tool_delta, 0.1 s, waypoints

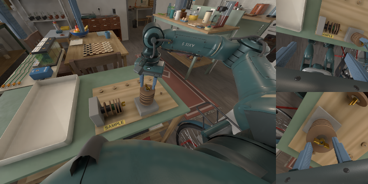R 46 303 332, 0 100 1, -95 0 31, 45. L -196 58 254, 0 100 0, 93 0 37, 110. Base. Head -22 46. Camera 482, 0 73 69, 100 0 0

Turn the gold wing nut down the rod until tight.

R500500500500500453461 L500500500 B500500500 E500500
